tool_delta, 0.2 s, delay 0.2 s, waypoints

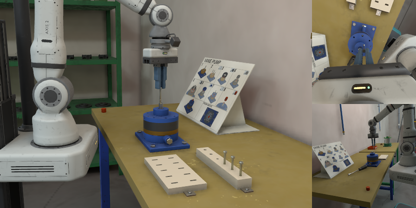R 15 160 1087, 0 100 0, -82 0 -58, 9. Base. Camera 368, 0 20 98, 100 0 0

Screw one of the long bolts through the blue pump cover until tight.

R453503498500499483491 B500500500
